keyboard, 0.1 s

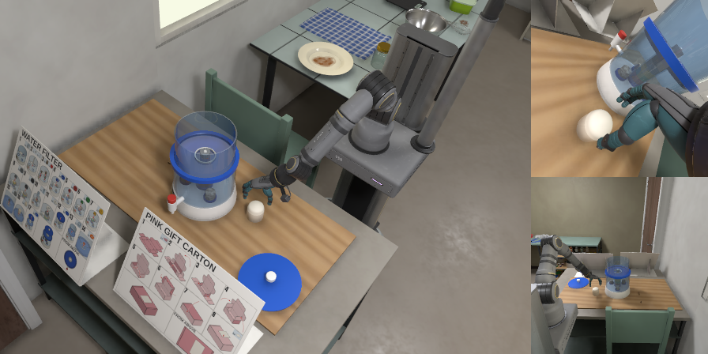R 113 1212 961, 0 100 0, -95 0 31, 69, tips 12 -2 104, 20 80 105, 5 80 106. Base. Camera 1317, 9 75 66, 99 -11 0

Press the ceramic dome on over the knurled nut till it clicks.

> f9 x1
